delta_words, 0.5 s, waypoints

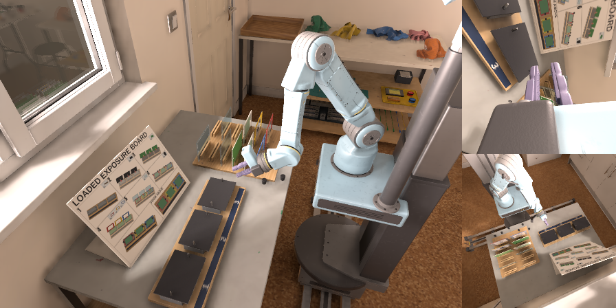R 19 756 777, -86 51 2, -49 -84 22, 18. Base. Camera 1665, -1 65 76, 100 1 0

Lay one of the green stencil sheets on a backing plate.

R right 27 up 4 away 132 tipnear 4 ccw 5 tipright 34 B500500500
